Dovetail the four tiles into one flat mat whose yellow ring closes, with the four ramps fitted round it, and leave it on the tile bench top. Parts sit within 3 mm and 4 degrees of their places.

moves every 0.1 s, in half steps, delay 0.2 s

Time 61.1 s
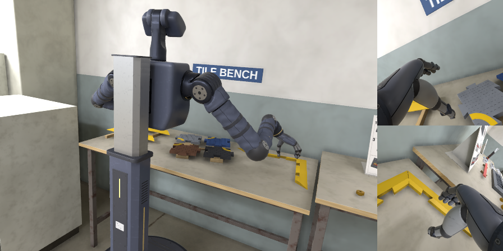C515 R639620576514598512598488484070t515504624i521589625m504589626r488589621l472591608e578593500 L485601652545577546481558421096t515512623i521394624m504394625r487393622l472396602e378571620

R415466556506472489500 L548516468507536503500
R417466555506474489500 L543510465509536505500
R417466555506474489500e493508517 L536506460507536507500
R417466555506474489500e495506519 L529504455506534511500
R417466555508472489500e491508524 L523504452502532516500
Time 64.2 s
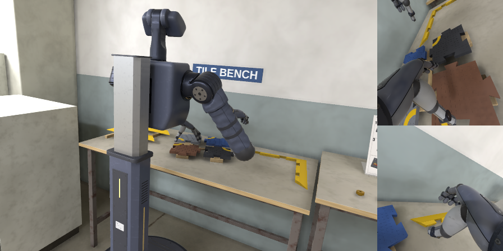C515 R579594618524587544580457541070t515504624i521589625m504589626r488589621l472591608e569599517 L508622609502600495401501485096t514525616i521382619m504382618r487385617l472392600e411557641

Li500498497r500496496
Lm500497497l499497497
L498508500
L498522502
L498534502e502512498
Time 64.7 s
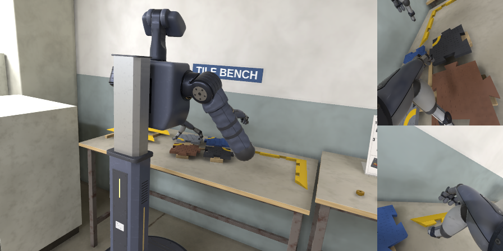C515 R579594618524587544580457541070t515504624i521589625m504589626r488589621l472591608e569599517 L508622609502600495401501485096t515536606i521371607m504370609r487370605l470376585e411557641

L500540502498502498500
L500538502
L500532500
L500522500
L500516500
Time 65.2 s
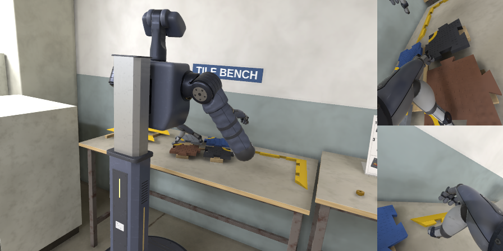C515 R579595618524587544580457541070t515504624i521589625m504589626r488589621l472591608e569600517 L508631610502600494401502486096t515536606i521370607m504370608r487369604l469376585e411560640

L500512500
hold
hold
hold
L500500498502500500500i500505504m500505504r500505504l502505506
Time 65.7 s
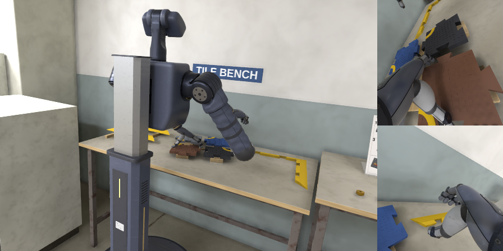C515 R579594618524587544580457541070t515504624i521589625m504589626r488589621l472591608e569600517 L508635610502600494401502486096t515537606i521370607m504370608r487369604l469376585e412563639

L500500498502502502500
L499500496502506502500i500504504m500505504r500504504l502505505
L499500494500510500500i500503503m500504504r500499499l501505505
Li500504504m500504504l500504504
Li500505504m500505504l500504504
L500500498500502500500i500506504m500506504l500505504
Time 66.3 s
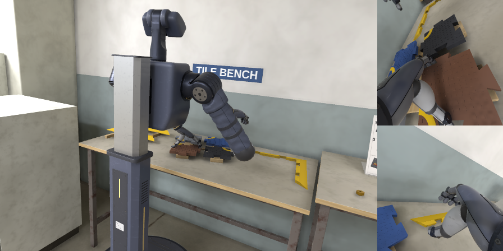C515 R579595618524587544580457541070t515504624i521589625m504589626r488589621l472591608e569600517 L508635609502600495400501490096t515536606i521375612m504376613r487373608l472383592e412562640

Li500506504m500501500l500505504
Li501506504l500505503
Lt500496503i501503501m500503501l501500500
R498498500 Lt500486509i500509503m500507503r500501501l500498499
Lt501476514i500516506m500511504r501503502
Lt501476513i500517506m500511503
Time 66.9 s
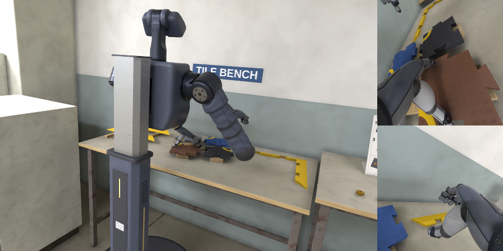C515 R579595618524587544580457541070t515504624i521589625m504589626r488589621l472591608e569600517 L508634609502600495400502492096t515536607i520382617m504379616r487371606l472391599e412562640

L498502500t501479512i500517506m500512504r500503502l500502501
Lt501479511i500518506m500513504
Lr500502501
R502500500 Li500519506r500502501
L500498500t500479509i500520507m500515504
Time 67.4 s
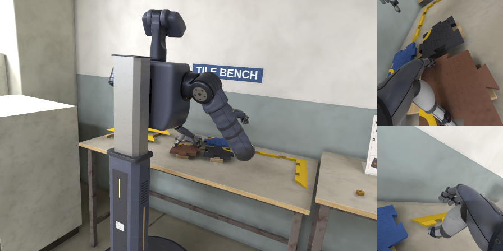C515 R579594618524587544580457541070t515504624i521589625m504589626r488589621l472591608e569600517 L508634609501600495400501492096t515531612i520383617m504380617r488374608l472392600e413561640

L502494500i500522507r500502502
L502492500
L502488500t498480508i500524507m500517504r500504502
L500484500t497481508r500505503
L500478500
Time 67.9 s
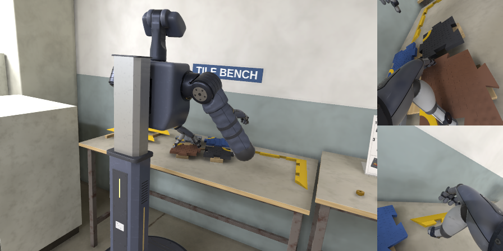C515 R579595618523587544580457541070t515504624i521589625m504589626r488589621l472591608e569600517 L508634609501600495400501492096t517528614i521382617m504379617r488374609l473393601e413561640

L500470500t497482507i500525507
L500462502500498500500
L497452507500494500500t496483507r500505503e493470507
L490448514500488500500e485468506
L480458527500478500500t495485506i500525508m501517504r501506503e472478500
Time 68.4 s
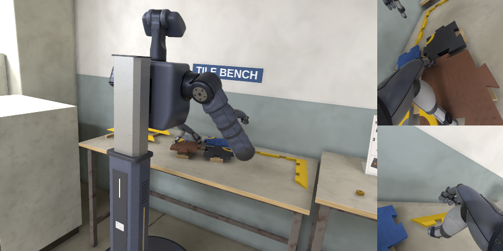C515 R579594618524587544580457541070t515504624i521589625m504589626r488589621l472591608e569600517 L508627609502600495400501491096t517528614i521383617m504380618r488375609l473393601e412558641

L470476541498470500500
R498498500 L465488548498464500500
L463492548500462500500t495486505i499526507
R498500500 L463492548500462500500
R500500498 L465492550500462500500
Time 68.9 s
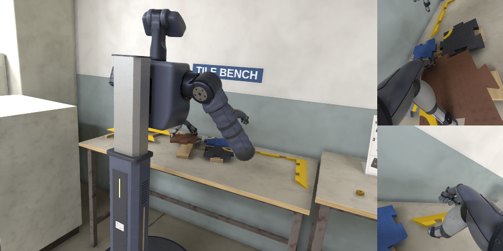C515 R579594618524587544580457541070t515504624i521589625m504589626r488589621l472591608e569599517 L502619617503600495405501470096t517528614i521383617m504380618r488375610l473393601e403554640

L467492550500462500500i500527508m500518504r500507504
L467496548500462502500
L465496548500464502500e479494493
R500500500 L463498548500464500500e479490493
L463500550500462500500i499528507r500508504
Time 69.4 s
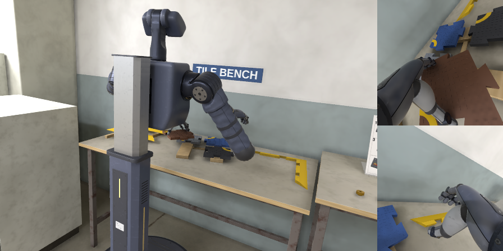C515 R579594618524587544580457541070t515504624i521589625m504589626r488589621l472591608e569600517 L493618631504600497421502438096t517528614i521383617m504380618r488376610l472393600e394554637

L465500550500462500500
L467502548500462500500
L467504548500462500500
L467504548500464500500t495486506i500529508m501518504
L467504548500464500500
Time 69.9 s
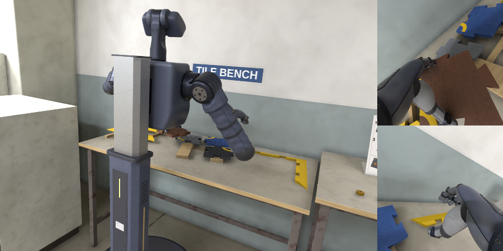C515 R579594618524587544580457541070t515504624i521589625m504589626r488589621l472591608e569600517 L484618644505600498448501415096t517528614i521383617m504380618r488376610l472393600e389553635

L468506541500468500500
L475504534500472500500
L482502525500480500500
L488500516500486500500e502496502
Le502496502
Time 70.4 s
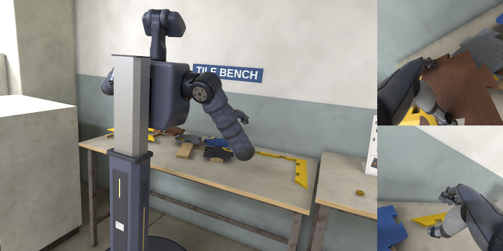C515 R579594618524587544580457541070t515504624i521589625m504589626r488589621l472591608e569600517 L476620656505600500477501403096t516528614i521383617m504380618r488376610l472393600e388554634

L500498502
L500498500
hold
B500500499
Lt496485506i500530508 B500500495
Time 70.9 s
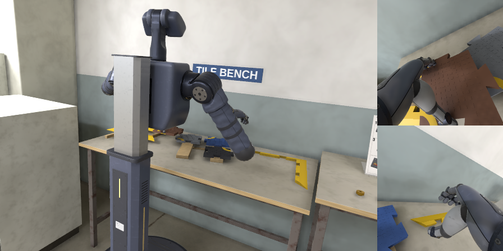C515 R579594618524587544580457541070t515504624i521589625m504589626r488589621l472591608e569600517 L474621659505600500483501402096t516528614i521383617m504380618r488376610l472392600e388554634

B500500489
B500500481
B500500472
R502500498 B500500464
B500500457
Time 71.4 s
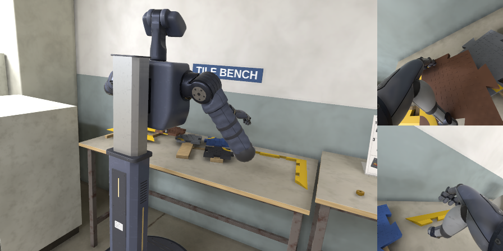C515 R583594614525587543582457538070t515504624i521589625m504589626r488589621l472591608e569600514 L480621658505600500479501402096t517528614i521383617m505380618r488376610l472392600e391554637

L502496498 B500500451
B500500445
R502500498 B500500439
B500500433
L502498498 B500500428
